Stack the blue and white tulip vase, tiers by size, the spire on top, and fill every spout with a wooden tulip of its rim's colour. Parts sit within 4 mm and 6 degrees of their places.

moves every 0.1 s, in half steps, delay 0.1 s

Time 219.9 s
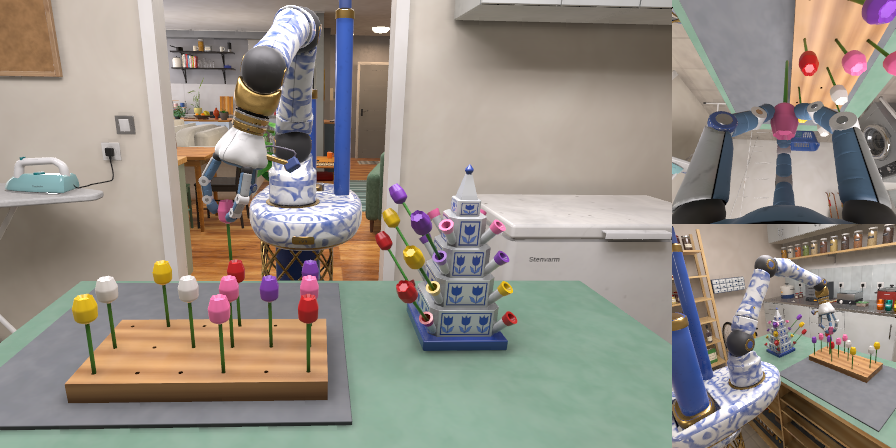C517 R453547438470595503454489412026t500480646i519511646m481511646e479462511

R578456547493502486500
R585460542486504477500
R590464538481504475500
R591468536481504475500
R594470537481506475500
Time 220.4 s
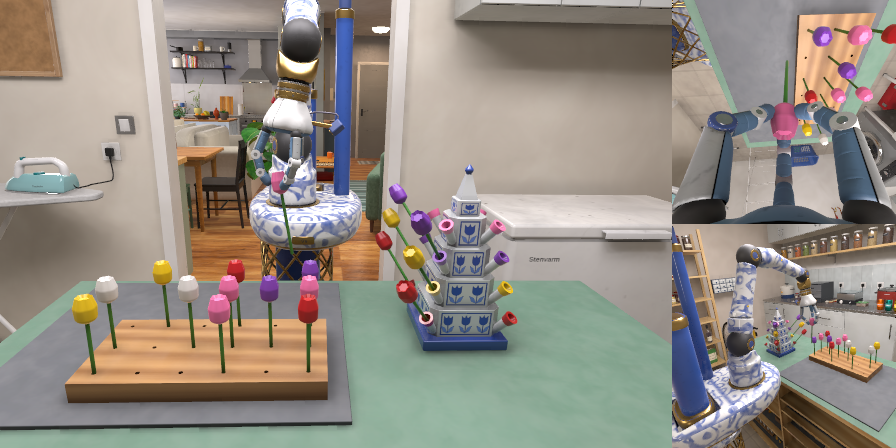C517 R476537449486599491450485415026t500480646i519511646m481511646e478452530

R592472538484506478500
R590470540484504480500
R590470540485504482500
R591470542485502482500
R590470540488502483500
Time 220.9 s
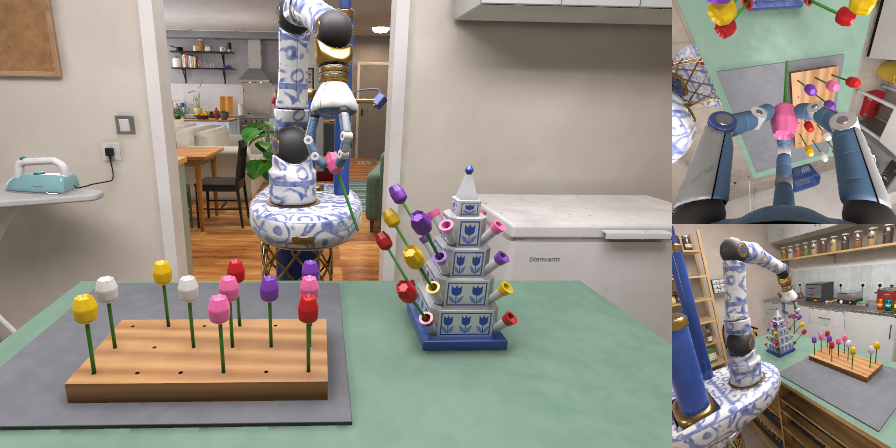C517 R502528459503597475443481420026t500480646i519511646m481511646e473448548

R589470541488504485500
R589472541488504485500
R584476540489502487500
R568484529492500490500
R546492516495500493500
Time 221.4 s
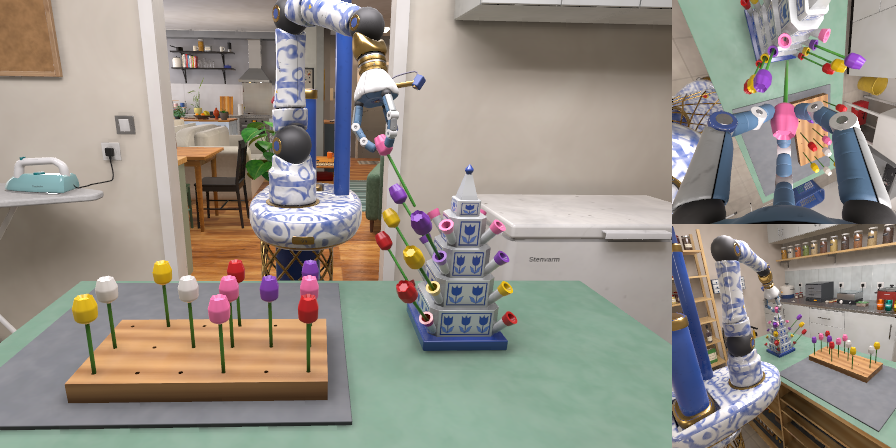C517 R526521470514592464439480424026t500480646i519511646m481511646e470447556

R524498507
R507500502499500498500
hold
hold
hold
hold
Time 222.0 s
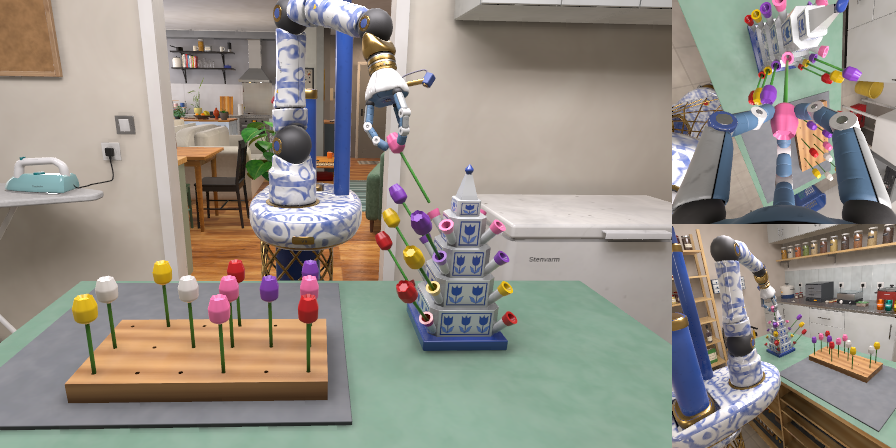C517 R530521471516591463438480424026t500480646i519511646m481511646e470447557

R497500499
hold
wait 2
R507514495498502501500
R515528488496502501500
R519536483
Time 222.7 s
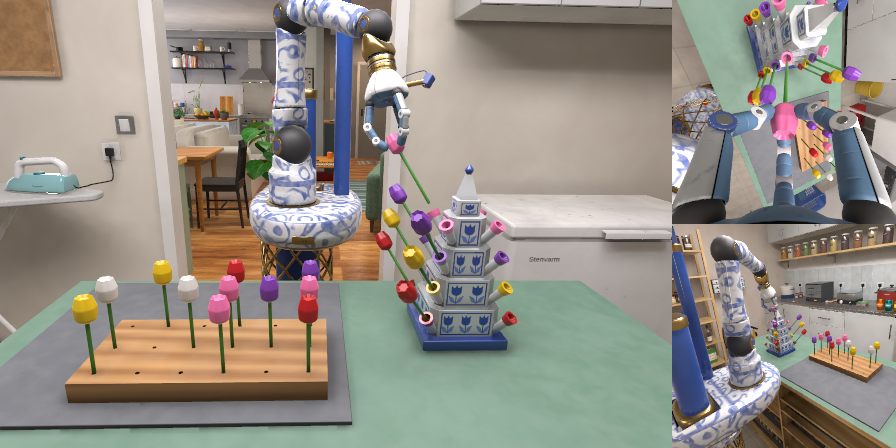C517 R531522470516591462438480424026t500480646i519511646m481511646e471447556

R517538483497500497500
R512540487494500494500
R508534493494500494500
R505520496496500495500
hold
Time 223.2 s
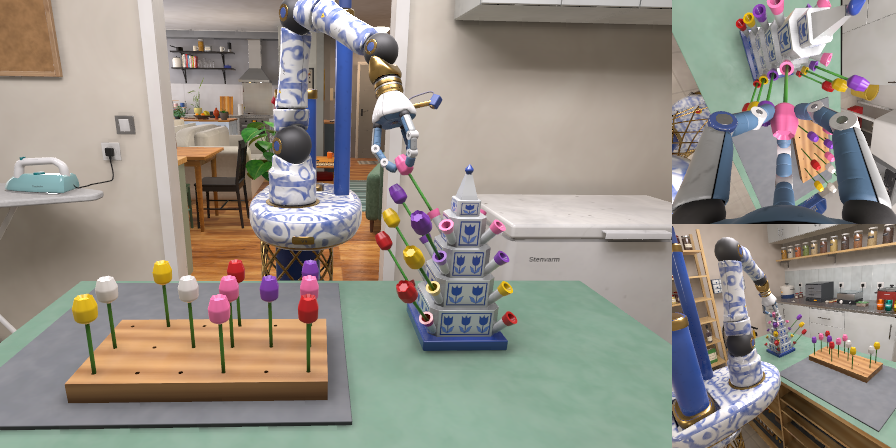C517 R535532467518589459437478426026t500480646i519511646m481511646e475447551

hold
hold
hold
R500502500t500504499i494497498m506497498
Rt500499500i499500500m501500500
Ri501500500m499500500
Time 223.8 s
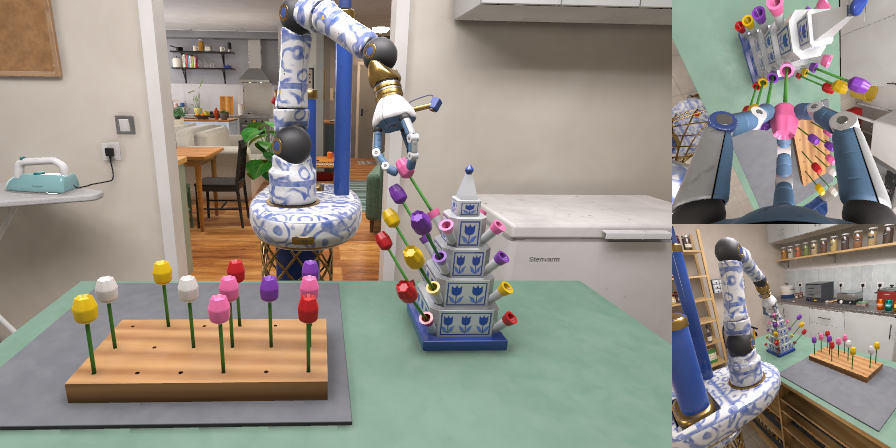C517 R535533466519589458437478426026t500479647i519511647m481511647e475447551

R500498500t500499500i501501500m499501500
R496484506t500498500i502501500m498501500
R493468515t500497500i502501500m498501500
R488458521t500494500i505503500m495503500
R485456518501500502500i504502500
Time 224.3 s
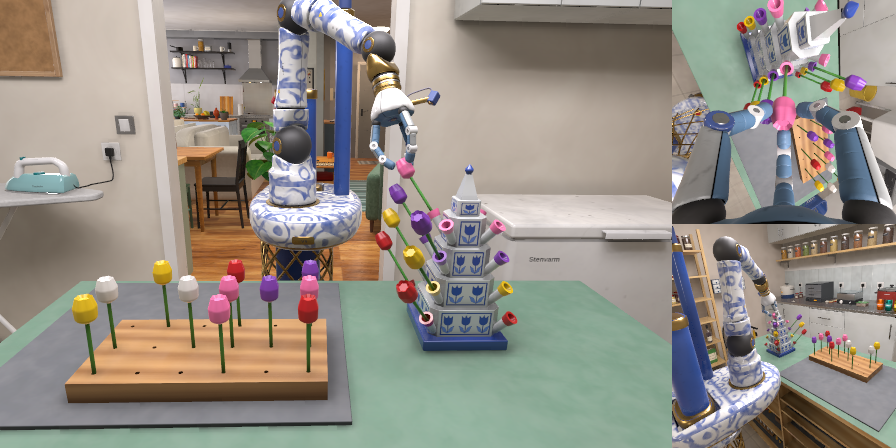C517 R534528469519589458437478426033t500476647i522513647m478512647e473447554

R467464509504498505500
R446476498506494511500m499501500
R423486485510490516500
R408494479514488521500
R402502473515488524500
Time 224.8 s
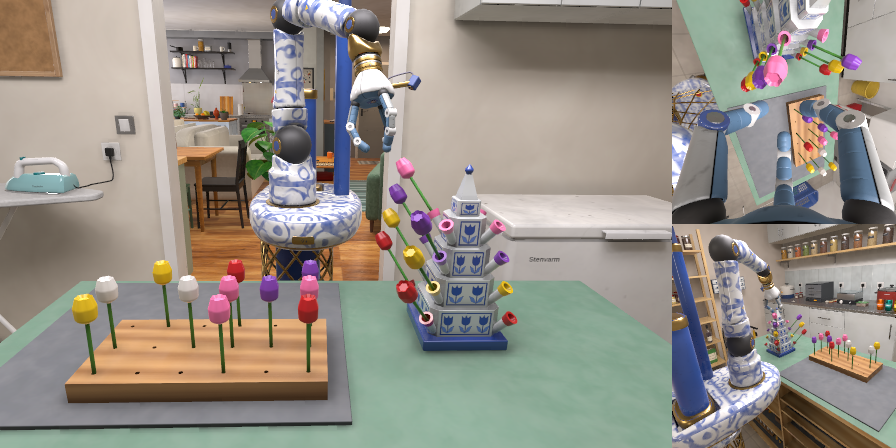C517 R520521469513592464443477421042t500471647i525514647m475515647e468447559

R401510467515486524500
R405522459516484526500
R410530455514484529500
R419542450514484527500
R428550447513486525500
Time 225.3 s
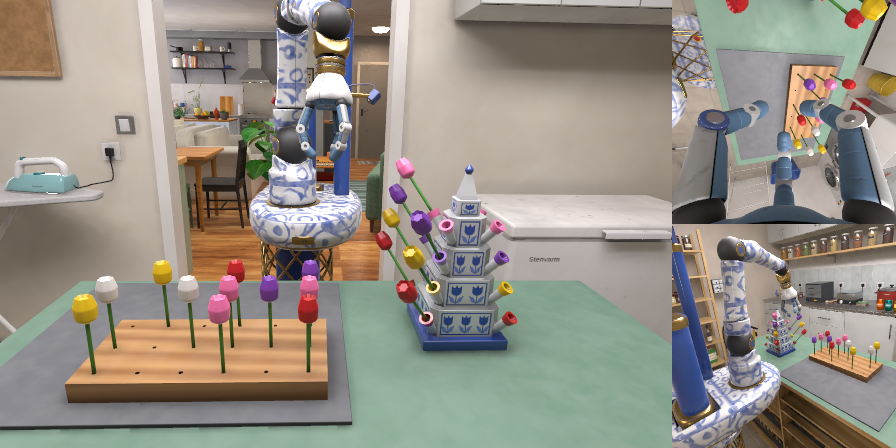C517 R493527459495597478461478411042t500471647i525514647m475515647e471447551

R436558440511486524500
R444564437510486522500
R448566438507486519500e536528422
R448566438505486515500
R445564439503488514500
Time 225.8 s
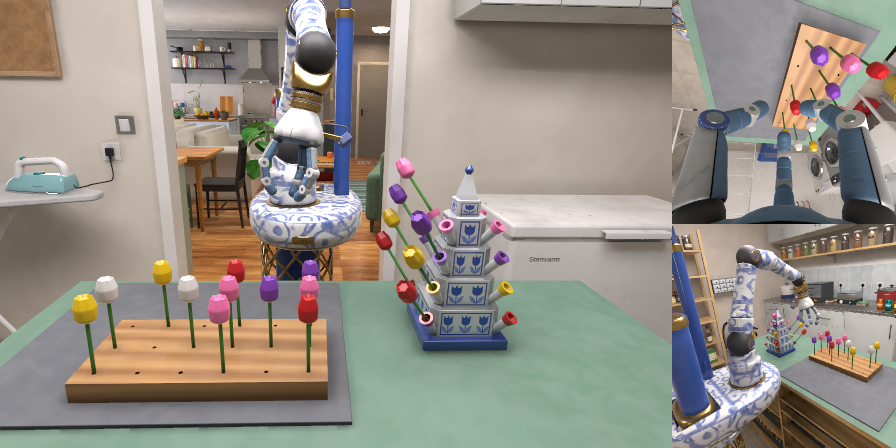C517 R476543443479597487477482404042t500471647i525514647m475515647e480453530

R440564443502490512500
R438566450501492508500
R441566459498494505500
R457556473497496503500
R476542485
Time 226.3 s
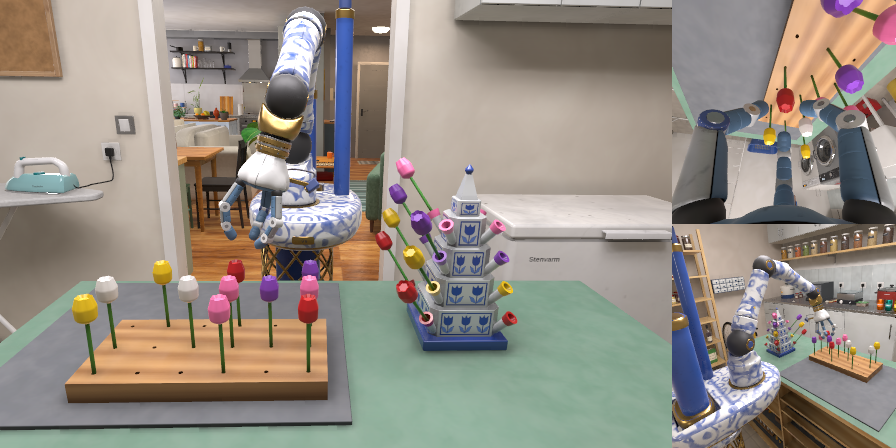C517 R460561430472595488486483402042t500471647i525514647m475515647e482462511

R492522494
hold
hold
hold
R500500500
hold
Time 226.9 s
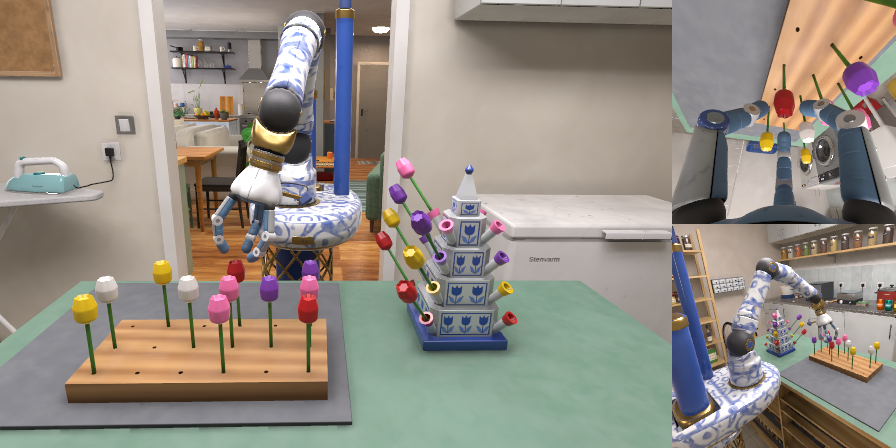C517 R458565429472595487487482402042t500471647i525514647m475515647e482464508

R497510499
R492528494
R489540493
R489542493502500499500
R492532494
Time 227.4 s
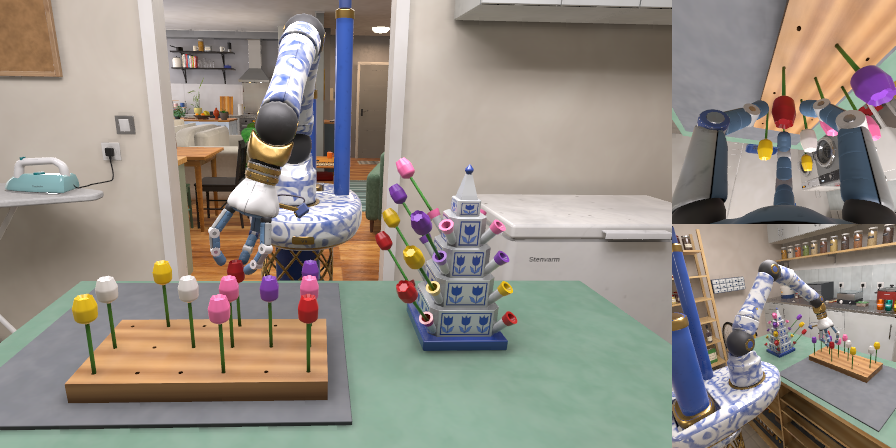C517 R456572428472595487487483402042t500471647i525514647m475515647e482467505

R495516498
hold
hold
Rt500506500i495497500m505497500
hold
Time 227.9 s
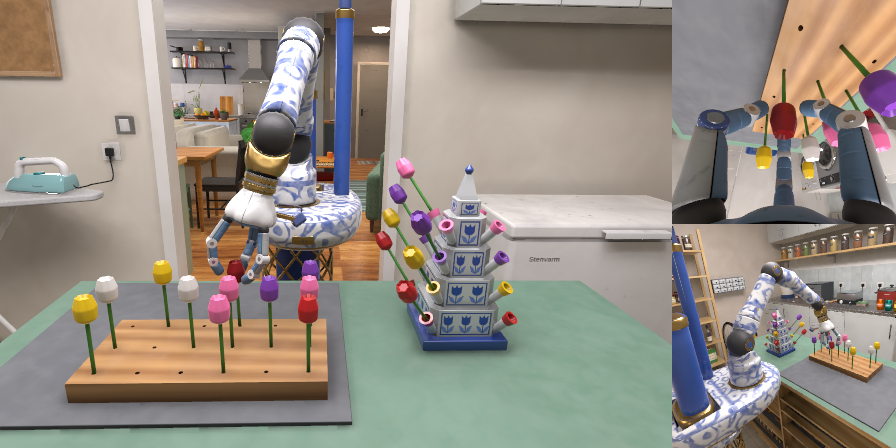C517 R455575428472595487487483402041t500472647i525514647m475515647e481469503

Rt500506500i495497500m505497500
Rt500506500i495497500m505497500
Rt500506500i495497500m505497500
Rt500502499i497498499m503498499
Rt500504497i493496496m507496496
Rt500508496i489493494m511493494
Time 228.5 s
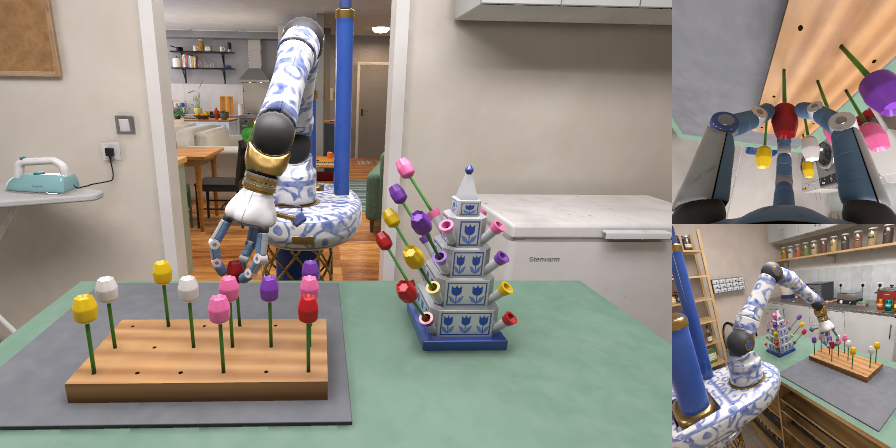C517 R455575428472595487487483402028t500479647i519511648m480511648e481469503

R500488500t500509496i488493494m512493494
R498468501
R498446501
R499430503
R505436507501498502500
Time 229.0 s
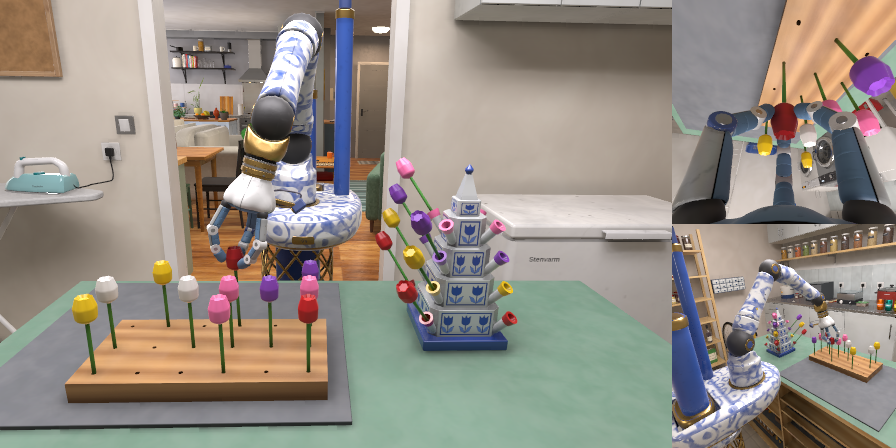C517 R455566428472595487487483402026t500479646i519510647m481511647e480466505

R514460514
R532480531501494504500
R555488555502490506500
R570492573503486508500
R575494582503484508500
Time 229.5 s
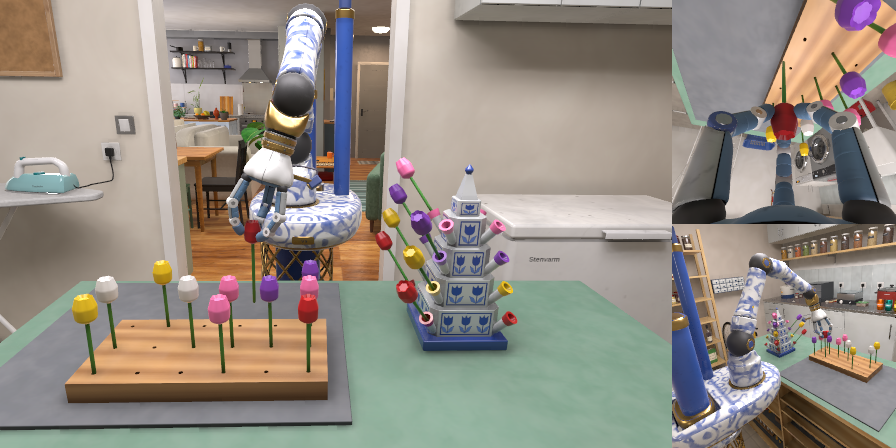C517 R464558437470594486494483402026t500479646i519510647m481511647e482460515

R576494584503484508500
R576494584503482509500
R576494584503482509500
R576494584503482509500
R577492581503480509500
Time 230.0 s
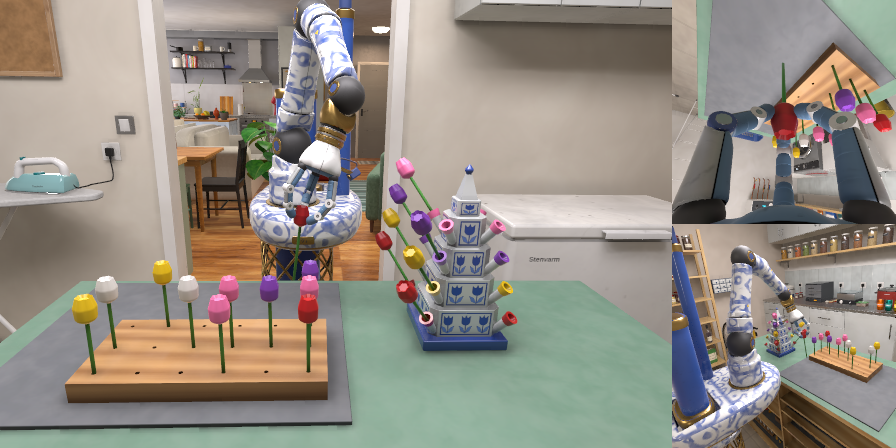C517 R485556459465592481512485402026t500479646i519511647m481510647e485452533

R579490580502478512500
R582492577502476512500
R587492573502474512500
R591492566501474515500
R596492557500472517500
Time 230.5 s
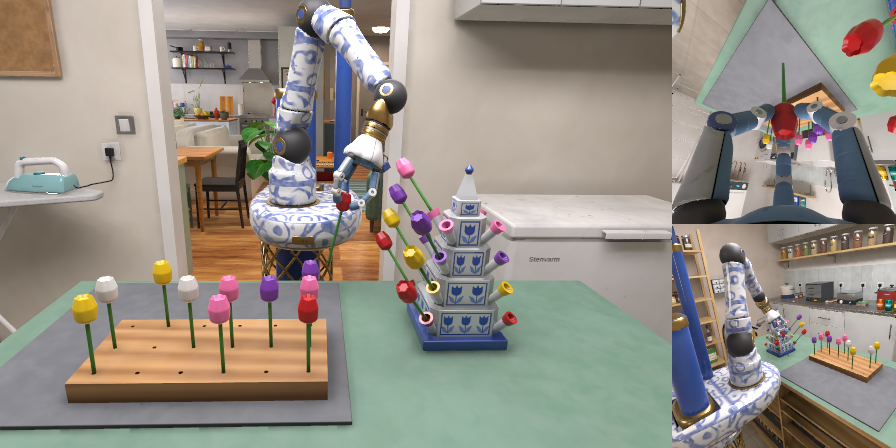C517 R507553480459587473535488407026t500479646i519511647m481510647e486450543

R603496546498468518500m512495495
R609498532497466516500
R611502520497468516500
R610506510495468517500
R611510503495470517500
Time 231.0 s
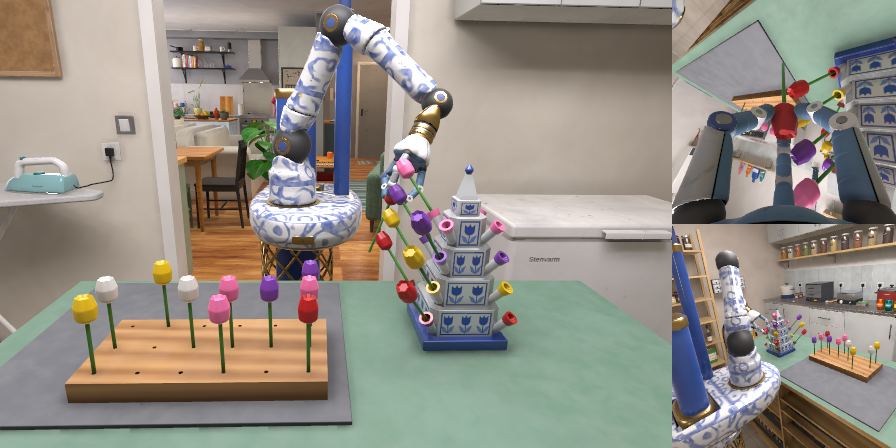C517 R536552489456579458563494422026t500480646i519511647m481510647e501455543

R611512497495470515500e580546499
R609514491494470513500
R609514489494472513500
R610516487494472513500
R609520483494472513500
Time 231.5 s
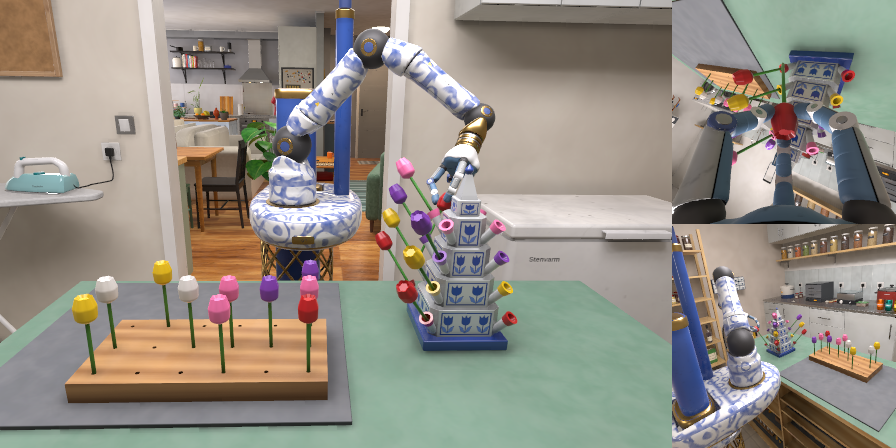C517 R567556487458571443581501442026t500480646i519511647m481510647e523468542

R606522482494474513500
R606522482493474511500
R590522483494478508500
R564520484496484506500
R538514487497488503500
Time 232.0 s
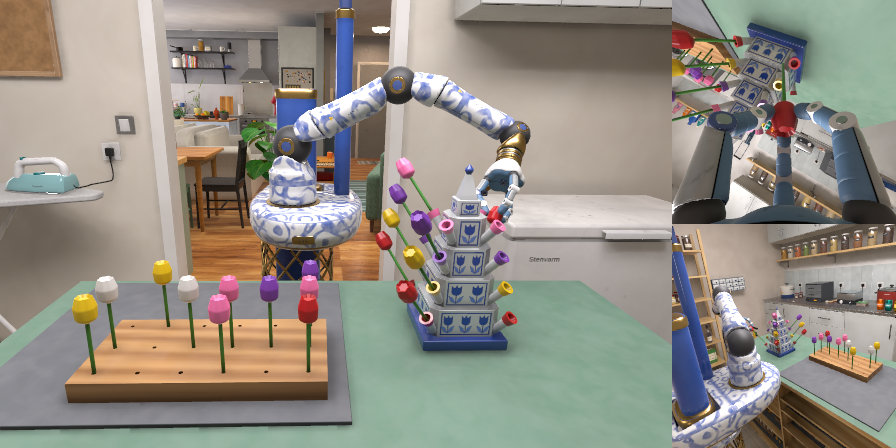C517 R594562482464564432591509460026t500480646i519511647m482510646e541490541

R514506491
hold
hold
hold
R497504497504500499500
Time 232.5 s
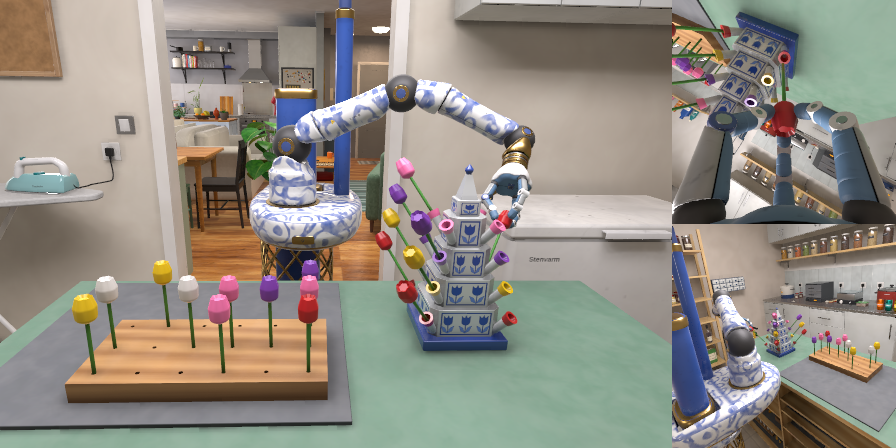C517 R597563481466563430593510463026t500480646i519511647m482510646e544495541

R493510492507502495500
R487518488
R485524486504502499500
R487528488501500502500
R489530487497500503500
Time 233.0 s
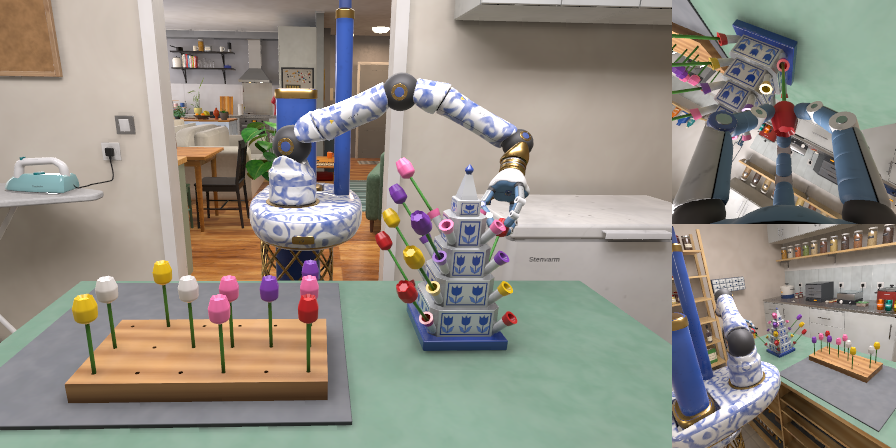C517 R594568478466566433592510463026t500480646i519511647m482510646e542494539

R490530491495500504500
R494526494496500506500
R497514497497500503500
hold
hold
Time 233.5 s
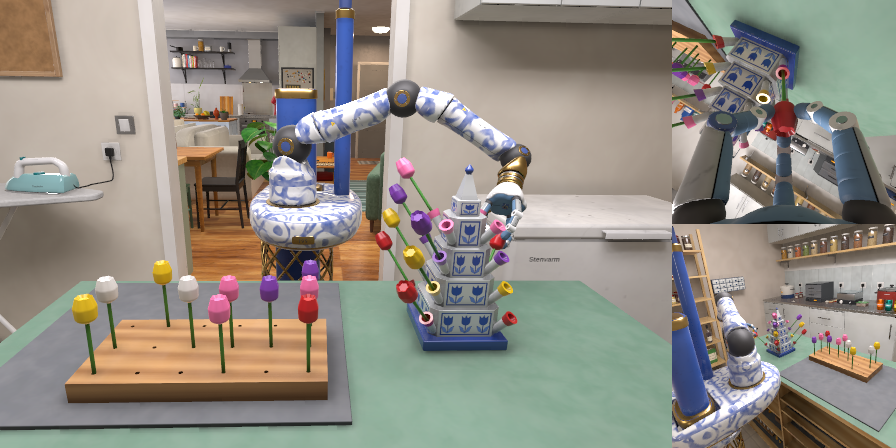C517 R592574476464562431592512462026t500480646i519511647m482510646e544498538

hold
R500502500t500506498i491494496m508497497
Rt500502499i497498499m503499499
Rt500499500i501500500m499500500
R501500502t500499500i501501500m499501500
R507488513t500498500i501501500m498501500
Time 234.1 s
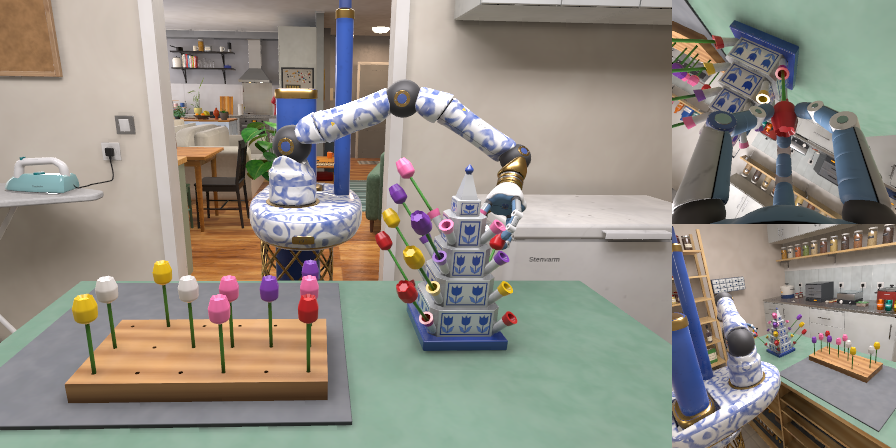C517 R592574476464562431592511462029t500478647i520511647m480511647e544498538

R512474528t500498500i502501500m498501500
R516468533t500495500i504503500m496503500
R512466530t500494500m496503500
R496456512502500499500
R476444493504500499500m498501500
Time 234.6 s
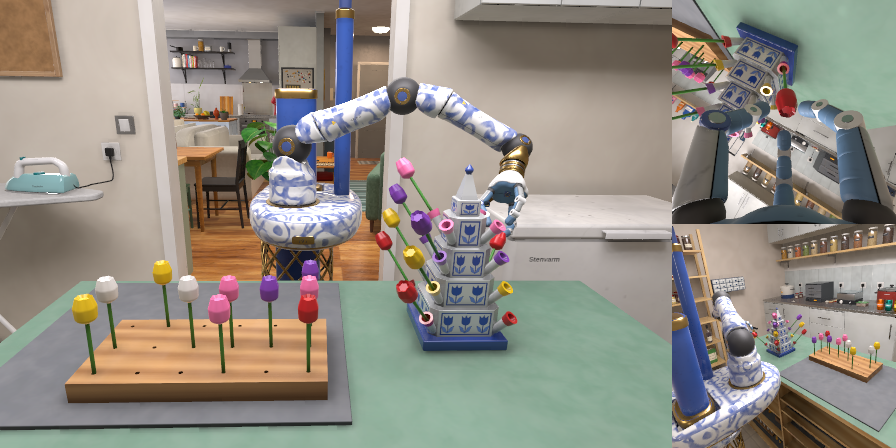C517 R596567483464562431592511463039t500472647i524514647m476514647e544497542

R456430477508502497500i501500499
R444420467509502497500i500500499
R432420458509502497500t500501500
R429426455509504497500
R428432451511504496500
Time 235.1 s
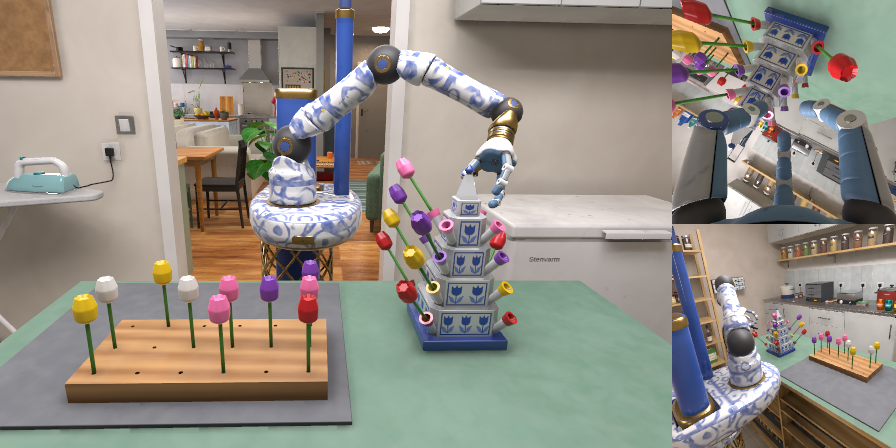C517 R581547475466569436592511463041t500471647i525514646m475515647e532478539

R425438450511504496500
R418444448511504494500
R415452445511504494500
R412460444511504494500
R412468442510504492500
